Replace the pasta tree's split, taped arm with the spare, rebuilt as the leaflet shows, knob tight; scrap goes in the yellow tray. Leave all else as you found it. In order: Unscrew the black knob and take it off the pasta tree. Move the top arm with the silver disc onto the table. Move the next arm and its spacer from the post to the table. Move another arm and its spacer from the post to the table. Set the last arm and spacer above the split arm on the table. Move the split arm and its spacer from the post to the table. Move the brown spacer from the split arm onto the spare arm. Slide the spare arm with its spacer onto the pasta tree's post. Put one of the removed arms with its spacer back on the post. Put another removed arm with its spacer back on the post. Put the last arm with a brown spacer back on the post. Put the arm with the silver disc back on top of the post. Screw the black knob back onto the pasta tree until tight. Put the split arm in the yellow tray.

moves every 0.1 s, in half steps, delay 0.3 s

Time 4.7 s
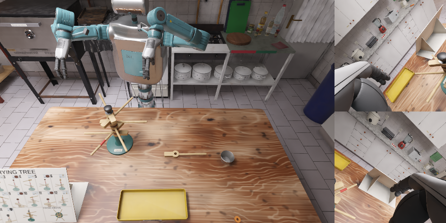C547 R384615429500600500478500402096t515488623i521606624m504606625e349603502 L478612426500600500522500597096t515512623i521394624m504394625e542600476

hold
B500501496
B499503487
B498506475
B498509463
B497512452
B496515442
B496517435
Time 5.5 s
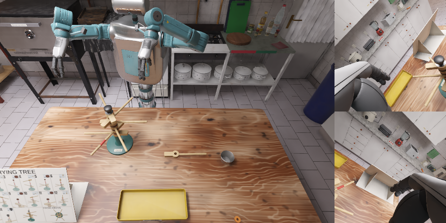C547 R379615433500600500473500404096t515488623i521606624m504606625e349603506 L473612425500600500528500596096t515512623i521394624m504394625e540600472

B496518430
B496518427
B497518426
B497518428
B496517432
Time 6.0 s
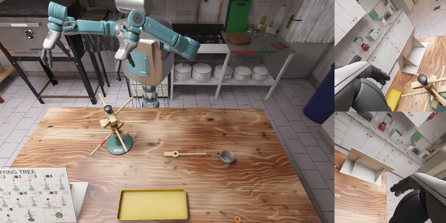C547 R359615453500600500450500413096t515488623i521606624m504606625e347603530 L448612423500600500550500586096t515512623i521394624m504394625e525600454

B496516437
B497514444
B497511454
B498509465
B499506476
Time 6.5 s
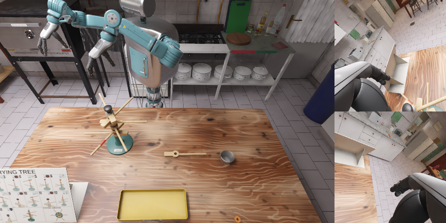C547 R343615480500600500429500430096t515488623i521606624m504606625e352603558 L421612427500600500571500570096t515512623i521394624m504394625e503600436

B499503489
hold
hold
hold
hold
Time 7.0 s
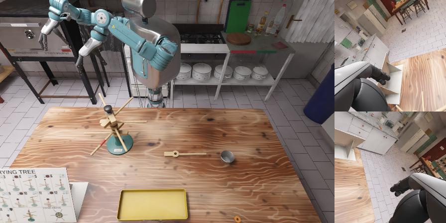C547 R339615491500600500422500437096t515488623i521606624m504606625e357603570 L411612430500600500578500563096t515512623i521394624m504394625e492600430

L511498477507488507500
L521496453514476514500
L528498438518470518500
L530498434521466518500
L531496432521464518500
L531496432520464520500
